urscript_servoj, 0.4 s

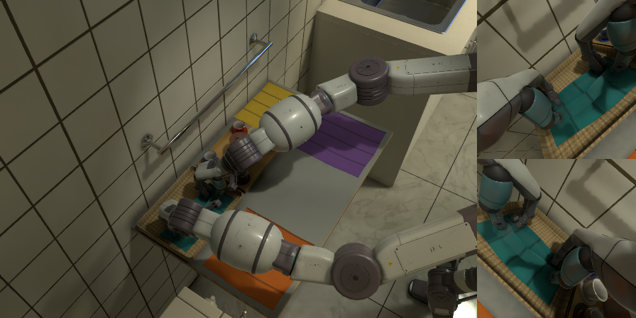R joints 104 -5 -93 47 -131 61 -115, 924 217 26, -3 0 -100, 100 0 -3, 17, tips 21 39 153, 30 77 155, 6 77 154. L joints 83 31 -36 49 62 -62 -27, 969 381 25, -2 1 -100, -89 45 2, 17, tips 21 -40 153, 30 -77 155, 5 -77 154. Torso joints 444. Base. Camera 507 987 1278, 24 -58 -78, -94 -35 -2
servoj([1.8069, -0.0921, -1.6287, 0.8257, -2.2786, 1.0670, -2.0125]) # right
rq_move(218) # right
set_thumb([0.021, 0.039, 0.153]) # right
set_index([0.030, 0.077, 0.155]) # right
set_middle([0.006, 0.077, 0.154]) # right
servoj([1.4556, 0.5456, -0.6263, 0.8577, 1.0852, -1.0865, -0.4799]) # left
rq_move(219) # left
set_thumb([0.021, -0.040, 0.153]) # left
set_index([0.030, -0.077, 0.155]) # left
set_middle([0.005, -0.077, 0.154]) # left
set_torso([0.444])
set_base([0.000, 0.000, 0.0000])

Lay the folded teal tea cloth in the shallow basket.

servoj([1.8057, -0.0882, -1.6316, 0.8403, -2.2834, 1.0714, -2.0017]) # right
rq_move(187) # right
set_thumb([0.021, 0.031, 0.153]) # right
set_index([0.031, 0.082, 0.155]) # right
set_middle([0.006, 0.084, 0.155]) # right
servoj([1.4468, 0.5520, -0.6244, 0.8689, 1.0871, -1.0886, -0.4781]) # left
rq_move(192) # left
set_thumb([0.021, -0.032, 0.153]) # left
set_index([0.029, -0.081, 0.155]) # left
set_middle([0.006, -0.083, 0.155]) # left
set_base([0.000, 0.000, 0.0001])
